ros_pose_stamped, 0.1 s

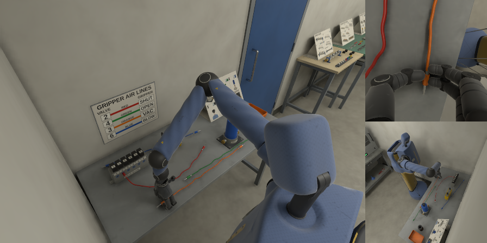R 578 -15 9, -1 0 -100, -100 7 1, 5, tips 0 -14 157, 15 13 159, -15 15 159. Base. Camera 80 354 1098, 53 -56 -64, -73 -68 -1
pose: {position: {x: 0.5781, y: -0.0153, z: 0.0085}, orientation: {x: 0.683, y: -0.731, z: -0.004, w: 0.001}}
gripper: {position: 0.0050}
thumb: {thumb_x: 0.0000, thumb_y: -0.0138, thumb_z: 0.1569}
index: {index_x: 0.0152, index_y: 0.0127, index_z: 0.1590}
middle: {middle_x: -0.0152, middle_y: 0.0146, middle_z: 0.1592}
base: {forward: 0.0000, left: 0.0000, turn_left: 0.000}

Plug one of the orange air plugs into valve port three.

pose: {position: {x: 0.5791, y: -0.0136, z: 0.0433}, orientation: {x: 0.653, y: -0.757, z: -0.012, w: 0.006}}
gripper: {position: 0.0000}
thumb: {thumb_x: 0.0000, thumb_y: -0.0008, thumb_z: 0.1484}
index: {index_x: 0.0152, index_y: 0.0009, index_z: 0.1530}
middle: {middle_x: -0.0152, middle_y: 0.0022, middle_z: 0.1531}
